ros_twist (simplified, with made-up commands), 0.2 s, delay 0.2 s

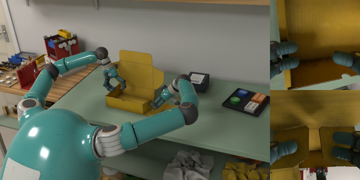R 600 -155 39, -4 69 -72, -100 -6 1, 46, tips 0 -33 131, 12 30 130, -12 30 130. L 578 69 83, 9 -29 -95, 4 -95 29, 45, tips 0 32 129, 12 -30 131, -12 -29 130. Base. Camera -651 -838 942, 73 47 -49, 51 -86 -7

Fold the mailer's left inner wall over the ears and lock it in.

right_twist: {linear: {x: 0.005, y: 0.002, z: 0.000}, angular: {x: 0.00, y: 0.00, z: 0.00}}
right_gripper: {position: 0.047}
right_thumb: {thumb_x: 0.000, thumb_y: 0.000, thumb_z: 0.000}
right_index: {index_x: 0.000, index_y: 0.000, index_z: 0.000}
right_middle: {middle_x: 0.000, middle_y: 0.000, middle_z: 0.000}
left_twist: {linear: {x: 0.002, y: 0.000, z: 0.000}, angular: {x: 0.00, y: 0.00, z: 0.00}}
left_gripper: {position: 0.054}
left_thumb: {thumb_x: 0.000, thumb_y: 0.000, thumb_z: 0.000}
left_index: {index_x: 0.000, index_y: -0.008, index_z: -0.001}
left_middle: {middle_x: 0.000, middle_y: -0.005, middle_z: 0.005}
cmd_vel: {linear: {x: 0.000, y: 0.000}, angular: {z: 0.00}}
